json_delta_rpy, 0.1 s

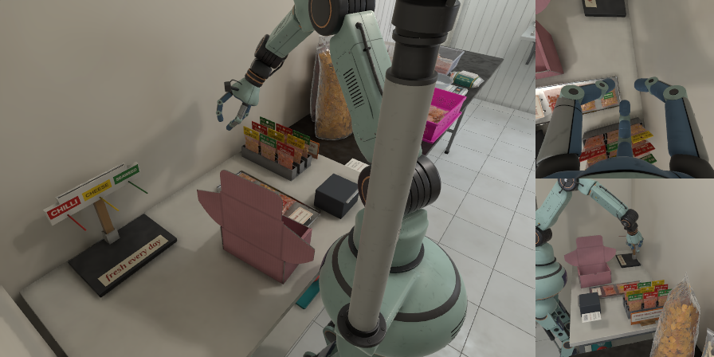R 569 -91 281, 30 45 -84, 82 -57 -1, 33, tips 0 -25 146, 21 12 146, -21 13 146. Base. Camera -147 589 837, 49 -61 -62, -77 -64 1

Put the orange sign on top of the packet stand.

{"arm": {"position": {"x": -4.7, "y": -22.7, "z": -4.7}, "rotation": {"roll": 0.3, "pitch": 0.0, "yaw": -2.4}}}
